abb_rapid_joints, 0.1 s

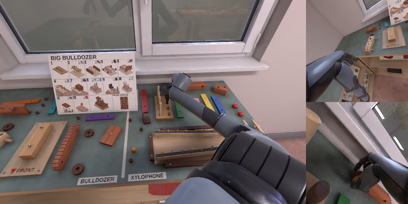R joints -5 52 5 90 5 -54 50, 525 -662 32, 13 -33 -93, 72 -61 32, 18, tips 17 22 124, 26 70 125, 6 44 75, -13 40 67. L joints 2 55 29 136 62 -102 25, 446 391 241, 0 0 -100, -100 0 0, 96, tips 17 13 122, 29 -106 123, 6 -107 125, -18 -107 121. Torso joints 594. Base. Head -44 42. Camera 110 -58 555, 53 -52 -67, -70 -72 0
T_ROB_R: MoveAbsJ [-4.8,52.0,5.1,90.0,5.1,-53.6,50.4], vmax, fine, tool0;
T_ROB_R: g_MoveTo 18.1;
T_ROB_R: Set_thumb [17.2,22.5,123.7];
T_ROB_R: Set_index [25.6,69.9,124.9];
T_ROB_R: Set_middle [5.6,44.1,75.1];
T_ROB_R: Set_ring [-13.1,40.1,67.2];
T_ROB_L: MoveAbsJ [1.6,54.9,28.6,136.2,61.6,-102.1,24.5], vmax, fine, tool0;
T_ROB_L: g_MoveTo 96.0;
T_ROB_L: Set_thumb [16.8,12.7,122.0];
T_ROB_L: Set_index [29.1,-106.0,123.5];
T_ROB_L: Set_middle [5.6,-106.9,124.6];
T_ROB_L: Set_ring [-18.0,-107.0,121.0];
Set_torso [593.5];
Set_base [0.0,0.0,0.0];
Set_head [-44.2,41.9];

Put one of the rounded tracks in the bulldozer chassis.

T_ROB_R: MoveAbsJ [-4.2,51.0,5.2,88.8,1.9,-54.5,52.6], vmax, fine, tool0;
T_ROB_R: g_MoveTo 18.3;
T_ROB_R: Set_thumb [17.2,22.7,123.6];
T_ROB_R: Set_index [25.6,69.5,124.9];
T_ROB_R: Set_ring [-13.1,40.1,66.7];
T_ROB_L: MoveAbsJ [1.7,54.9,28.6,136.3,61.6,-102.1,24.6], vmax, fine, tool0;
